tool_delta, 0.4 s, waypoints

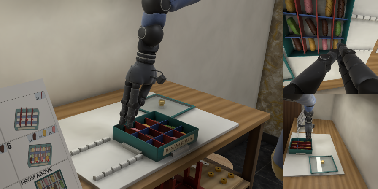R -1 445 1024, -14 98 -10, -68 -17 -71, 0, tips 0 25 174, 15 29 192, -15 31 192. Base. Camera 533, 2 34 94, 100 -5 0

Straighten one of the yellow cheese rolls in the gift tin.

R503484522500488498500t500518483i500488499m500489499 B500500500
